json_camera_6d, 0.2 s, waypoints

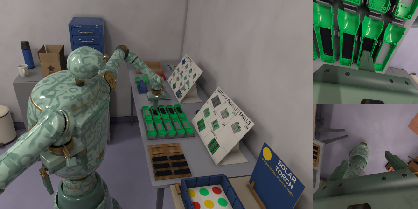R -278 230 719, -4 86 51, -64 37 -67, 110. L -11 24 1608, -6 86 51, -98 4 -18, 0. Base. Camera 895, 6 -86 -51
{"right": {"position": [-0.278, 0.230, 0.719], "rotation": [0.767, 0.354, -0.535, -0.640, 0.369, -0.674], "gripper": 0.110}, "left": {"position": [-0.011, 0.024, 1.608], "rotation": [0.181, 0.512, -0.840, -0.982, 0.045, -0.185], "gripper": 0.000}, "base": [0.000, 0.000, 0.000]}

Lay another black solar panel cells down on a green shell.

{"right": {"position": [-0.278, 0.231, 0.718], "rotation": [0.772, 0.353, -0.529, -0.635, 0.370, -0.678], "gripper": 0.110}, "left": {"position": [-0.009, 0.016, 1.595], "rotation": [0.183, 0.512, -0.839, -0.982, 0.048, -0.184], "gripper": 0.037}, "base": [0.000, 0.000, 0.000]}
